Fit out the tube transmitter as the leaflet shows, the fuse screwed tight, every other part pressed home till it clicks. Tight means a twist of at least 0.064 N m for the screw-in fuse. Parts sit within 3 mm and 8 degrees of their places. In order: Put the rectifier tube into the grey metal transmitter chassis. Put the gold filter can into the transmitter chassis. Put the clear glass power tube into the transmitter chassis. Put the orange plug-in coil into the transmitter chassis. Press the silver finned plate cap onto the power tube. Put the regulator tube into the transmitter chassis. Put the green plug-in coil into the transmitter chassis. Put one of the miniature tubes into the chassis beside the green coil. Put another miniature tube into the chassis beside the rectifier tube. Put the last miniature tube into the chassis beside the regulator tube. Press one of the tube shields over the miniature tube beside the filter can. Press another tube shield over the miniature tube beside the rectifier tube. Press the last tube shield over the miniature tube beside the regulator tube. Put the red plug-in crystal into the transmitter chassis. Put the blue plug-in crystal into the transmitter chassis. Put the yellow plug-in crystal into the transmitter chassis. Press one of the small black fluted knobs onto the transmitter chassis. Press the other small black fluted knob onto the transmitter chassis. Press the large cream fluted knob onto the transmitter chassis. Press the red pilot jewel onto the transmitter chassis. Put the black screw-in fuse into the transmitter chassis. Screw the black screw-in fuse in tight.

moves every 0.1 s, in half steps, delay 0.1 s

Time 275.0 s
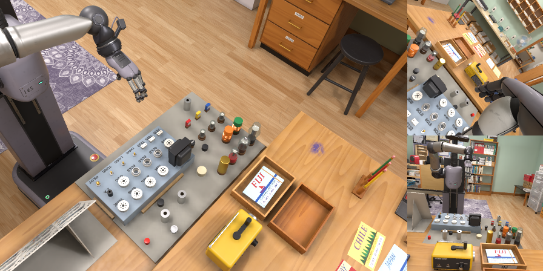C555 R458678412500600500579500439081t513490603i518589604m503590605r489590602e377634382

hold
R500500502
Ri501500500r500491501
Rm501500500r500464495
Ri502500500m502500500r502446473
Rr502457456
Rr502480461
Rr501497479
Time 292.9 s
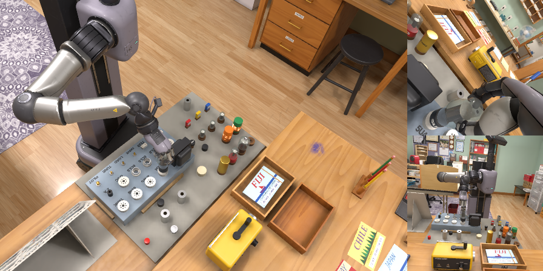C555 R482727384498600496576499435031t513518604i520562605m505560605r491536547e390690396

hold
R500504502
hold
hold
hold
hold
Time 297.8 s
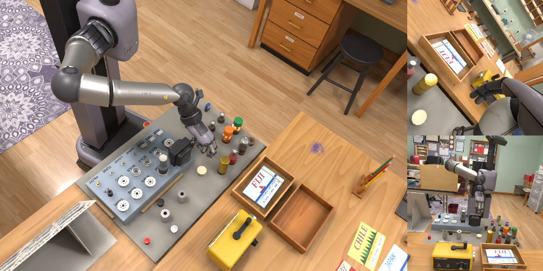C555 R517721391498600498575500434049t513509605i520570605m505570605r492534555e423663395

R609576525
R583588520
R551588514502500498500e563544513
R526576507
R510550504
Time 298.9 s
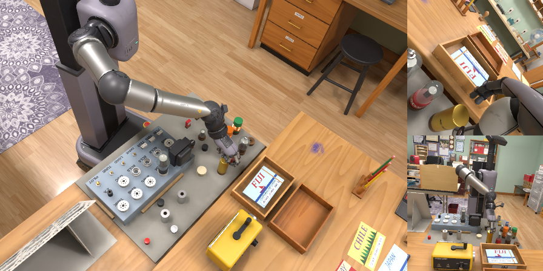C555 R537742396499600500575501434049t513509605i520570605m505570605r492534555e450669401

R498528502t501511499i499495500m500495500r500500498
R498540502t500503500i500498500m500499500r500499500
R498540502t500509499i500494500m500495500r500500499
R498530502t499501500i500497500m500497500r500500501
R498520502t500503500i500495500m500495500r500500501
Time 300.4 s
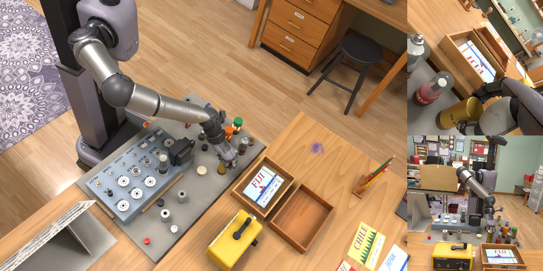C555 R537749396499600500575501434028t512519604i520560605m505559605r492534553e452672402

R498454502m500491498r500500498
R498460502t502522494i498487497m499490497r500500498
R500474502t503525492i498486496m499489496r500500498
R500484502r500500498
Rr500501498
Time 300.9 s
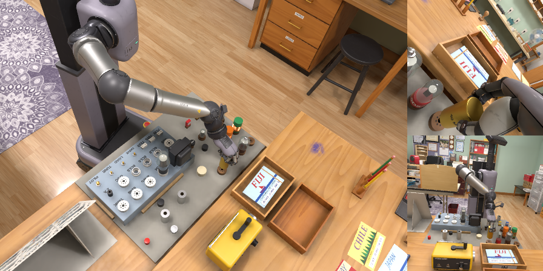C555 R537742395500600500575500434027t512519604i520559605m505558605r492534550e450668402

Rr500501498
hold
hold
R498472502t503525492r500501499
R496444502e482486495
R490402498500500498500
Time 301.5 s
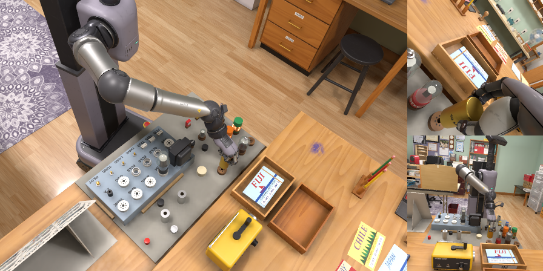C555 R537741395499600500575501434027t512519604i520559605m505558605r492535548e449668402

R478372495
R459356488
R439356483
R415372474e399474480
R392392467
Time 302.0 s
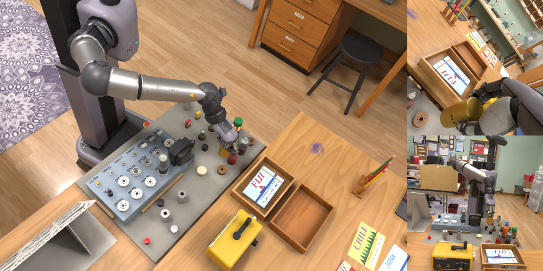C555 R531716393501600500575500434027t512519604i520559605m505558605r492536547e439659400

R374418460502500500500
R362440456
R354464452
R350484451
R350508451
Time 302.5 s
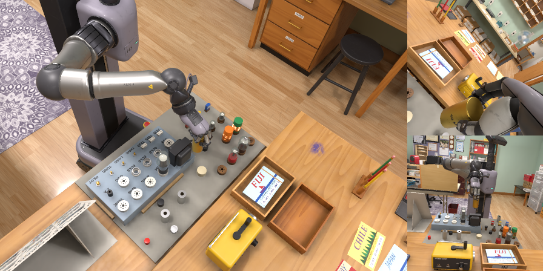C555 R502699383502600501575499434027t512519604i520559605m505558605r492536547e406667395

R356530452
R376560461502500502500
R402588468
R437616481
R466634490
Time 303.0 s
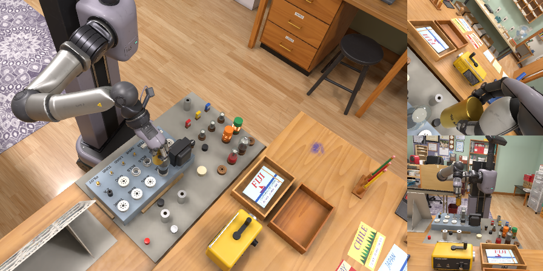C555 R476709374502600502575500434027t512519604i520559605m505558605r492536547e387696398

R486628499
R494608502
R498574502
R500544502
hold
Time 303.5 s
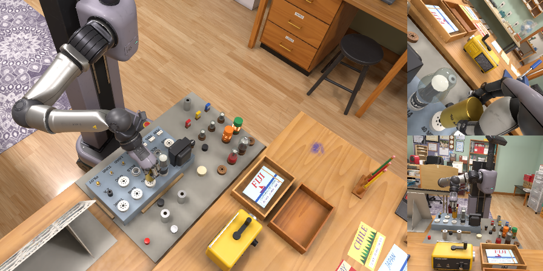C555 R473731373501600502575501434027t512519604i520559605m505558605r492536547e383704402

hold
hold
hold
R500500500
R500502500502500500500
R500506500
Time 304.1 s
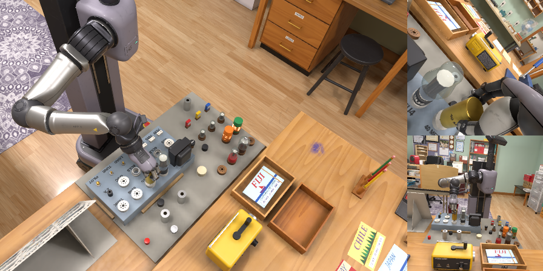C555 R473734373501600502575500434027t512519604i520559605m505558605r492536547e382705403

R500508502
R500510502
R500510502
hold
hold
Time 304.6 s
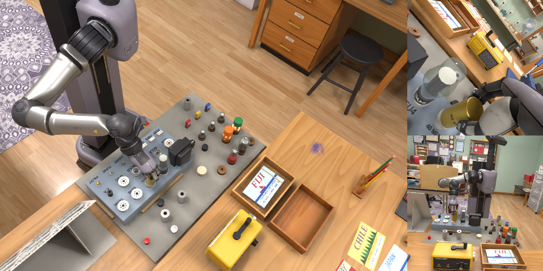C555 R472736373501600502575501434027t512519604i520559605m505558604r492536547e382705403

hold
R502508502
R502514502
R500520502
R500522502i498486496m501491497r500501500
R500524502
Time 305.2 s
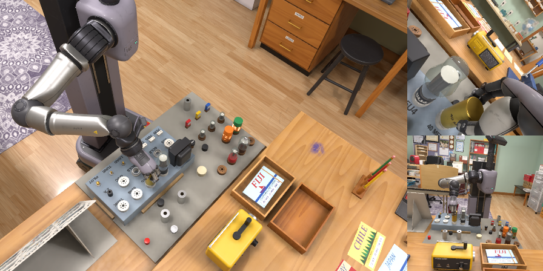C555 R473737373501600502575500434027t512519604i520559605m504558604r492536547e382705403

R500524500
R500524500
R500522500
hold
hold
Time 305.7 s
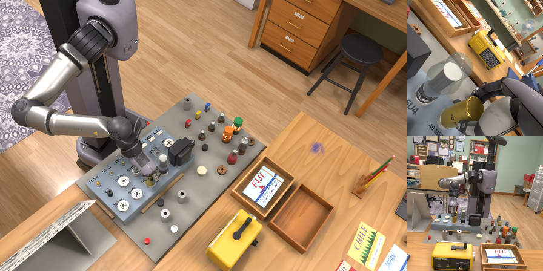C555 R473739373502600502575500434027t512519604i520559605m506558604r492537547e381706403

R500506502
R500496502
R500492502
R500490502
hold
hold
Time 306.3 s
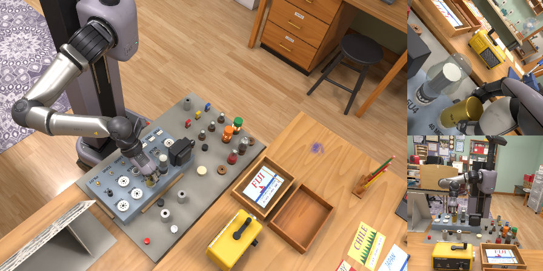C555 R473738373501600503575501434027t512519604i520560605m506559604r492537547e381705403

hold
R500496502t501513497i499493499m500495499
R500500502t500499500i500499500m500499500
R500502502t500498500i500501500m500501500
Rt500498500i500503500m500503500
R500500502t500497500i500504500m500504500
R500492502t500493500i500506500m500507500r500499502
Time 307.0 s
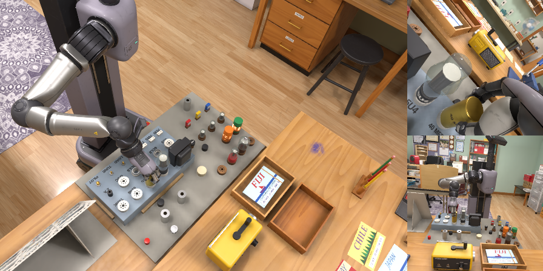C555 R472738373501600502575501434033t512516604i520562606m506561605r492537547e381705403

R502472502t500495500i500504500m500505500r500499504
R504448502r500499504
R514422507t501493500i499507500m500508500r500499505
R529404517r500499504
R555404532r500499504
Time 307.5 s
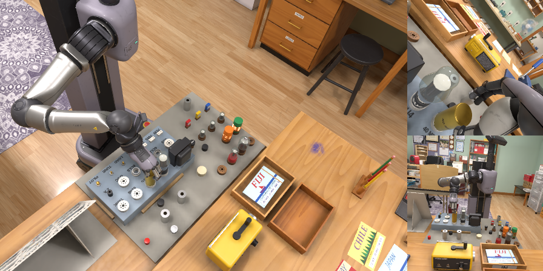C555 R474729374501600503575501434049t512508605i520570606m506570605r492535552e383703402

R582418546t500498500r500499502
R607444559498500500500
R623466567498500500500
R629484572
R633494574
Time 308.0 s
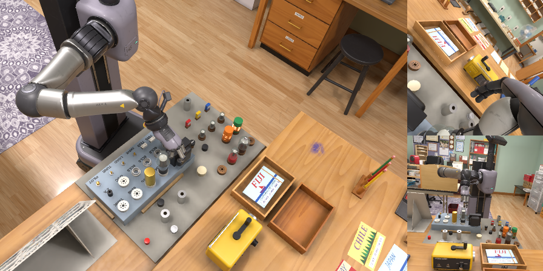C555 R493715384500600501575501434056t513505605i519573606m506574605r492534555e397679394

R633500574e645406518
R636502576e647430527
R636502576e648450537
R636502576498498498500e646466546
R634506576e643482554
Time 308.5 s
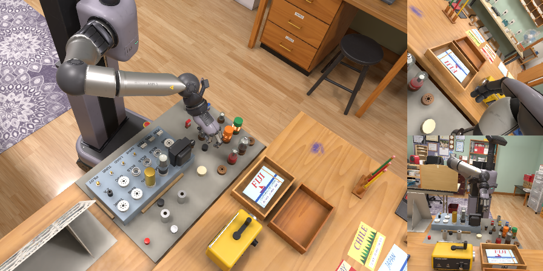C555 R524715400500600501575501434056t513505605i519573606m506574605r492534555e433656400

R633516574498500500500e639500560
R629532572
R621552567
R601576558
R578594545
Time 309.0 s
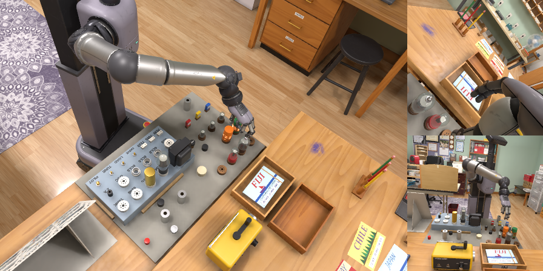C555 R548721413499600501575501434056t513505605i519573606m506574605r492534555e456658411

R549594528e559558531
R527580515e537548516
R510552506e516532505
hold
hold
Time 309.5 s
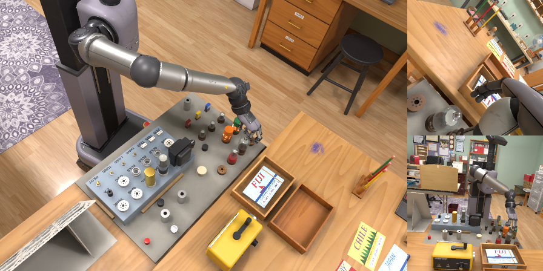C555 R557738418500600501575501434056t513505605i519573606m506574605r492534555e469668418

hold
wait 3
R496498500
hold
hold
hold
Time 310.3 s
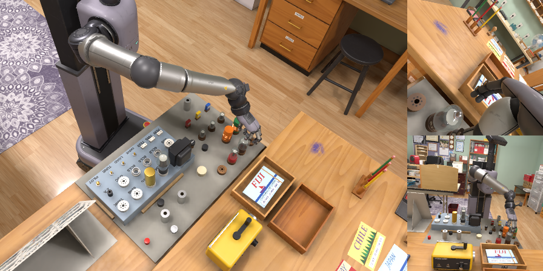C555 R556738418500600500575500434056t513505605i519573606m506574605r492534555e469668417

hold
R500512504t500503500i500499500m500498500
R500530504t500511500i500496500m499495500r500500498
R500552504t500501500i501500500m500499500r500500501
R500564502t500509500i500495500m500495500r500500499
R500554502t500502500i500497500m500497500r500500501
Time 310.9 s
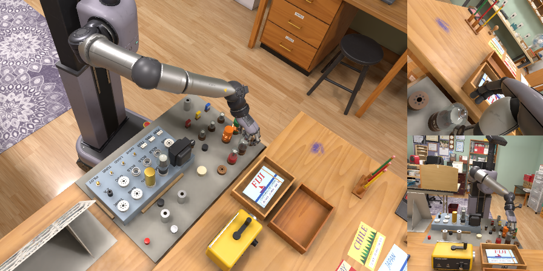C555 R556743418500600501575501434047t513511605i520571606m505571605r492534554e470670418

R498534502t500504500i500496500m500495500
Rt500503500i500495500m500495500
R498504502t500504500i500495500m500495500
Rt500504500i500495500m500495500
R500500502t500501500i500499500m500499500
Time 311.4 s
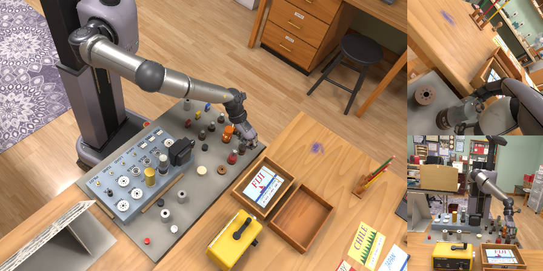C555 R556750418500600501575500434037t513514605i520565606m505564605r492534555e471674419

Rt501512498i500495499m500496499r500500499
R500498502t502522494i499490498m500491497r500500497
R500492502t503528491i499487497m499488496
R500484502
R498468502t502527492i498484497m500486496r500500498
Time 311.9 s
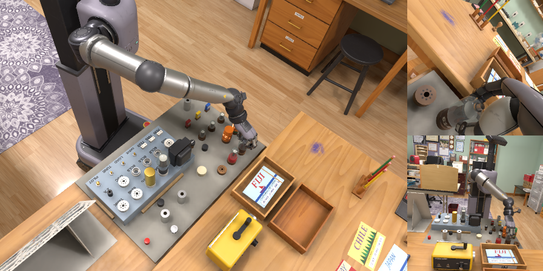C555 R556750418500600501575501434034t513517604i520564605m505563605r492534553e472674419

R498456502t502526492m500486496r500500498e490482492
R498454502r500500498
R498460502
R500474502r500500498
hold
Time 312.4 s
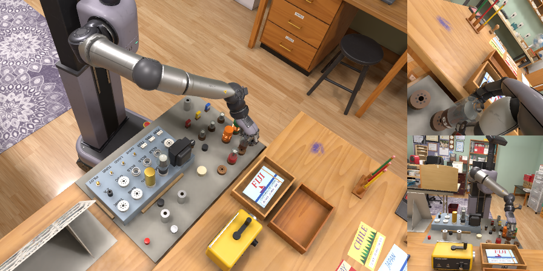C555 R556742418500600501575500434034t513517604i520564606m505563605r492534550e470670418

hold
R498496502r500501498
hold
hold
R498474500
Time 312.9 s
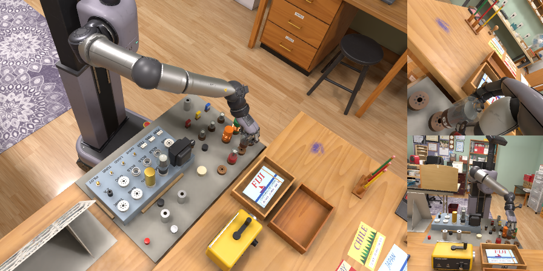C555 R556741418500600501575500434034t513517604i520564606m505563605r492535547e470669418

R494448498r500501500
R484412491
R467390483e449446474
R445382470e428442461
R424388457e410446452
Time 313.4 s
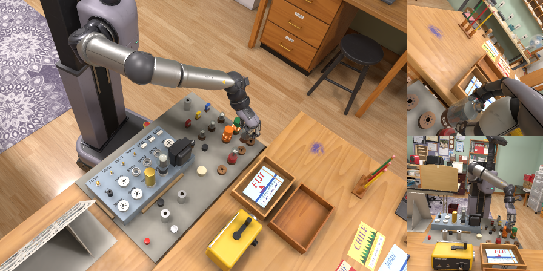C555 R553727416500600500575500434034t513517604i520563606m505563605r492536547e465663416

R404404446500500498500e393454445
R391420439
R383438433
R377452429
R375464427e364518450
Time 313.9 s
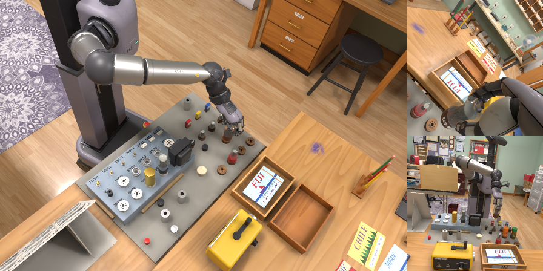C555 R532709404502600500575499434034t513517604i520563606m505563605r492536547e443654405

R371474426
R371482426502500500500
R371488426
R371494426
R371498426
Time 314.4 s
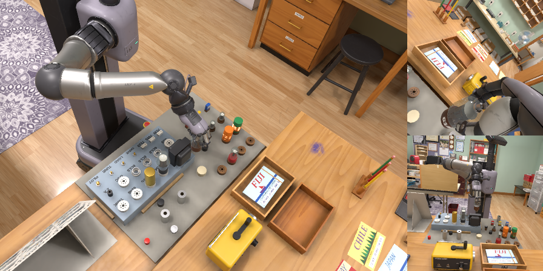C555 R506704387502600501575499434034t513517604i520563606m505563605r492536547e414661396

R373502426500500500500
R373506426
R373514426e419636518
R375526427e435630529
R385546433500500502500e440614539
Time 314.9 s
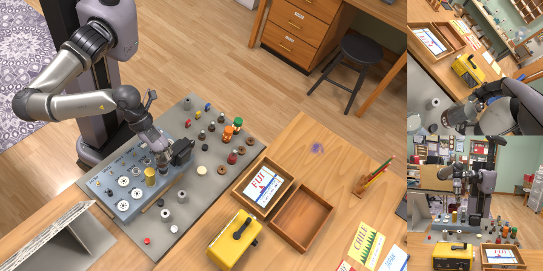C555 R479705372504600501576498435034t513517604i520563606m505563605r492536547e391686395

R403566444e452600542
R434592463t501527492e460582542
R463608480e470566537
R484606491
R494592498
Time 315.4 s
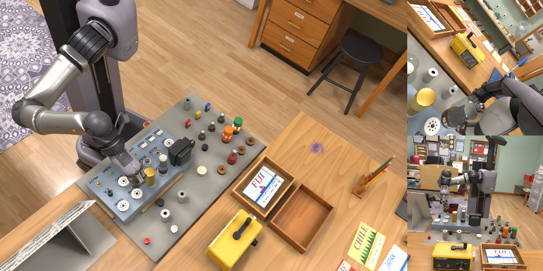C555 R463722362503600501576499435034t512517604i520563606m505563605r492536547e381707404

R498564500
R500538502
R502518502
hold
hold
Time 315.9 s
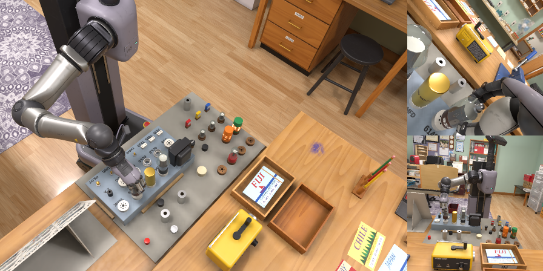C555 R462733362503600501575499434034t511517604i520563606m505563605r492536547e379711407

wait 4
R502498502
Rt504527492i498485496
hold
R502498502
hold
hold
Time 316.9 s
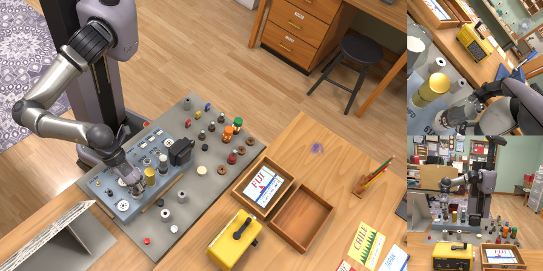C555 R463733362503600501575499434034t512517605i519563605m505562605r492536547e379711407

R502500502
R504502502502500502500
R502506502
R502510502
R502512502
R500512502
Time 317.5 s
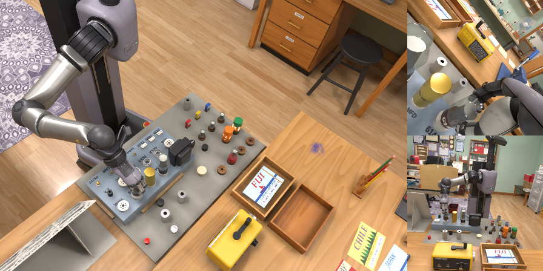C555 R463734362502600502575500434034t512517605i519563605m505562605r492536547e379711407

R500508502
hold
hold
hold
R502504502
R502508502
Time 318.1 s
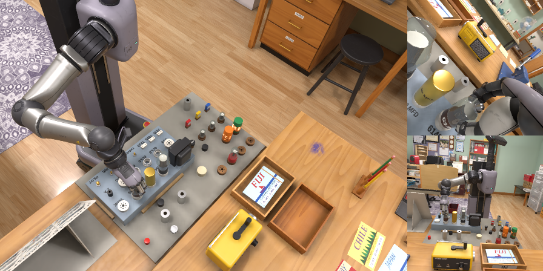C555 R463736362502600502575500434034t512517605i519563605m505562605r492536547e379711407

R502516502
R500520502
R500520502
R500526500
R500526500
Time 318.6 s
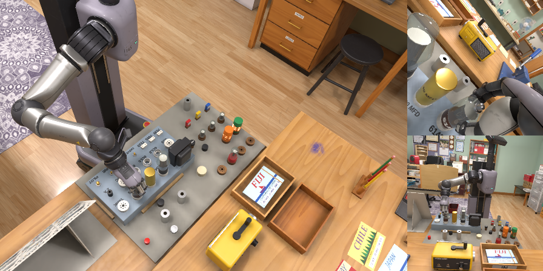C555 R463738362503600501575499434034t512516605i519563605m505562605r492536547e378711407

R500526500
hold
hold
R502510500e502508502
R500496500
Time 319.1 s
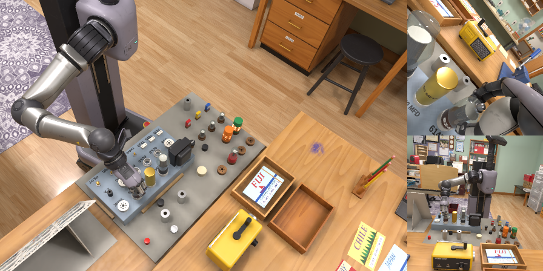C555 R463738362503600501575498434034t512516604i519562605m505562604r492536547e378711407

R502492502
R502490502
R502490502
hold
hold
R500496502t502522494i500490498m500491497
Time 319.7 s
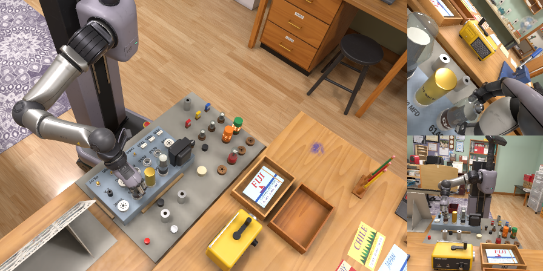C555 R463738362502600502575500434034t512515605i519562605m505561605r492536547e379712407

R500500502t501508499i500497500m500497500
R500502502t500499500i500501500m500501500
Rt500498500i499502500m500502500
R500500502t500497500i499503500m500503500
R500492502t500496500i500504500m500504500
R502470502t500494500i500507500m500507500r500499504
